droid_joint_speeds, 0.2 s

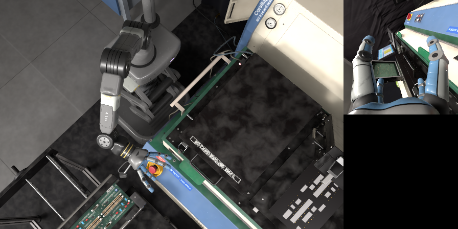R joints 58 42 91 -86 -65 -64, 463 -324 440, 95 18 -24, -26 90 -36, 126, tips 0 -73 123, 72 0 123, 0 72 123, -72 0 123. Torso joints 209. Camera 583 -391 1658, -19 20 -96, 73 69 0

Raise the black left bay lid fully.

[-0.10, 0.40, -0.58, 0.02, -0.33, -0.39, 0.00, 0.000, 0.000, 0.000, 0.000, 0.000, 0.000, 0.000, 0.000, 0.000, 0.000, 0.000, 0.000, 0.000]
